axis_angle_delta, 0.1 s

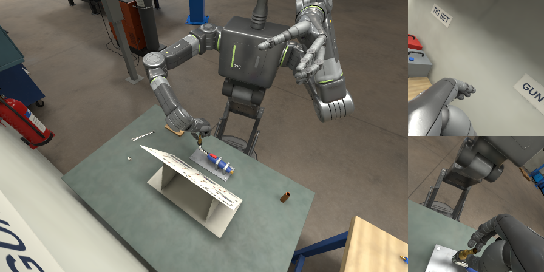R 422 -81 179, 0 2 -100, -91 42 1, 10, tips 15 34 124, 24 59 126, 6 59 126, -10 40 66, -22 39 59. L 490 150 659, 76 -56 -31, -60 -80 -4, 96, tips 15 12 123, 21 -106 124, 4 -106 125, -13 -107 122, -28 -104 102. Base. Camera 916 159 878, -57 -25 -79, -42 91 1

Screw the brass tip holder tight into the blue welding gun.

right position: 0.0 0.2 0.0; rotation: -0.02 -0.02 1.00 29.8; gripper: 0.0; thumb: 0.0 0.4 0.0; index: 0.0 -0.6 0.0; middle: 0.0 -0.6 0.0; ring: 0.0 0.0 0.0; little: 0.0 0.0 0.0
left position: 0.0 0.0 0.0
base: 0.0 0.0 0.0
